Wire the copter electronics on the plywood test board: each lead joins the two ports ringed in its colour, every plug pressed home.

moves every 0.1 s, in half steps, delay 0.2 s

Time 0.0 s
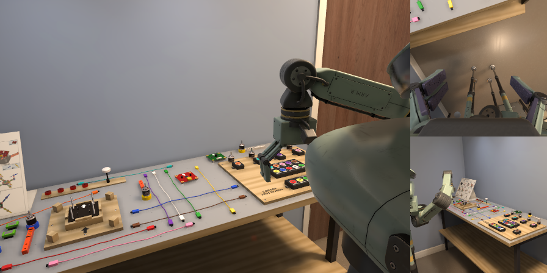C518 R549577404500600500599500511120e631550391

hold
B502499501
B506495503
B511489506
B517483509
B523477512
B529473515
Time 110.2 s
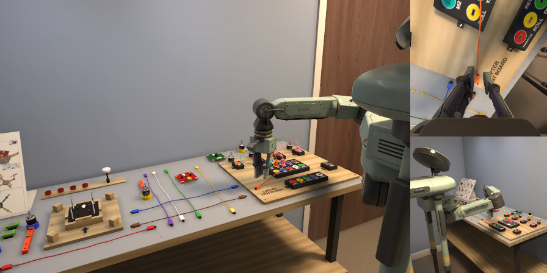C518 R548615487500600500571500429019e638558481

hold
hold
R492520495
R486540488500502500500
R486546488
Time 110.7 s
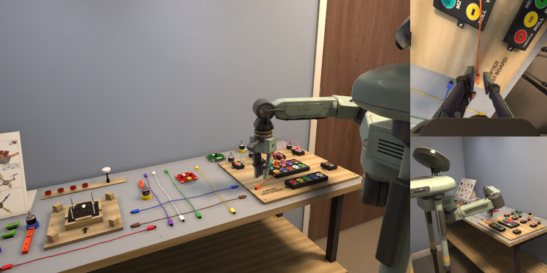C518 R547617487500600500571500429019e638559481

R492534495
R497522498
R498514499
hold
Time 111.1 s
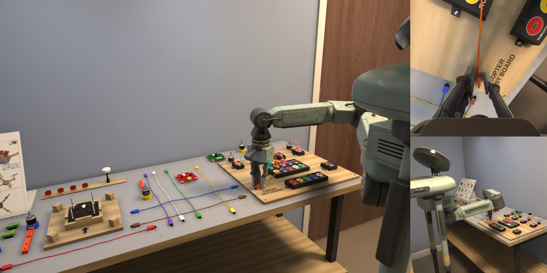C518 R545624486500600500570500429019e636562483

hold
R500500500500500500489
hold
hold
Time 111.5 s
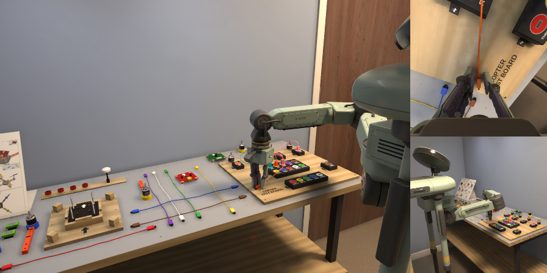C518 R545625486500600500570500429019e636562483

hold
hold
hold
R500482500
R502462501
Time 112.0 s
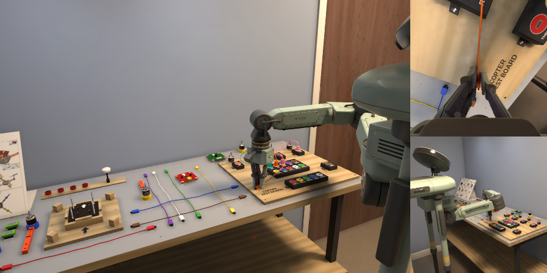C518 R545625486500600500570500429008e636562483

R508434513504492498500
R522416529509482497500
R544412557518462490500
R564420585529444485500
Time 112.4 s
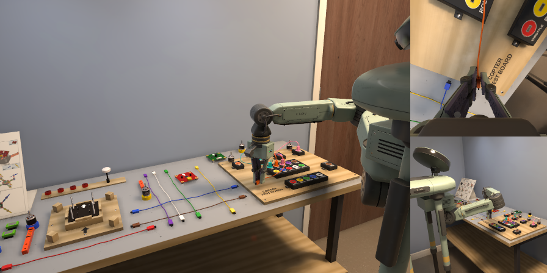C518 R546615487501600502573501431008e637556481

R577438605534434484500
R587454619538428486500
R589478623539428492500
R592498627540428497500
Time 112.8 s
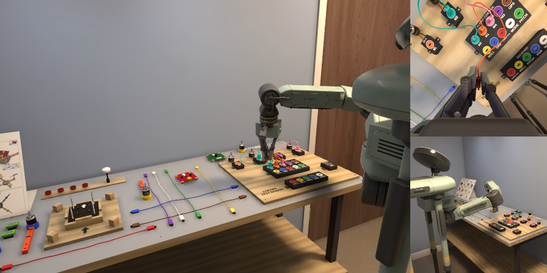C518 R562599508503596527596504472008e648553475

R588514622542432498500
R580528612540440497500
R564548589534454499500
R547564567523468501500
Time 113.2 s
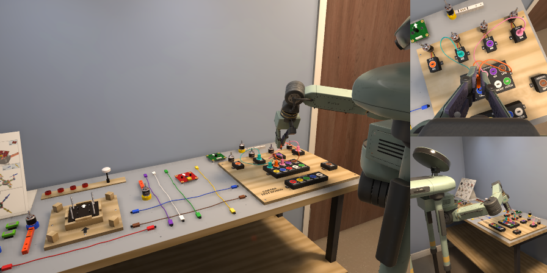C518 R578600531489587548599504516008e668566464

R530562541513480502500
R519546526509490501500
R507524512
R501510503
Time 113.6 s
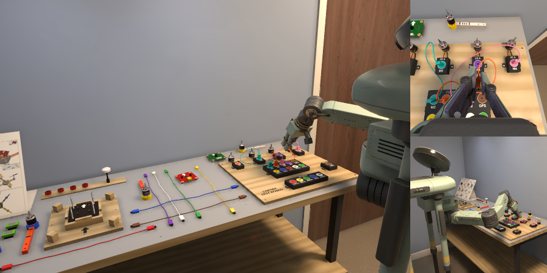C518 R587611543478580556593500537008e675579459

hold
hold
hold
hold
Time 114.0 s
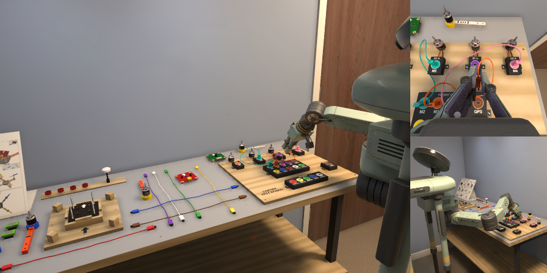C518 R588613544477579557593500537008e676579459

R500524500
R500546500
R498550499
R499530497
R502506494
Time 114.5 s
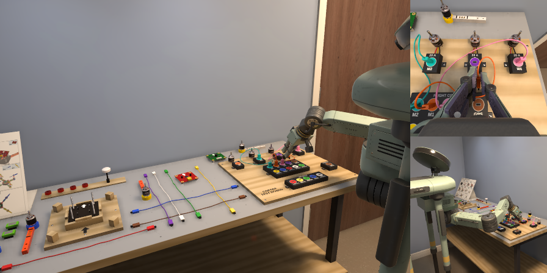C518 R588620544477579557593500537008e676583459

R504490491
R506480487496500499500
R506482487488500497500
R507490490468500486500
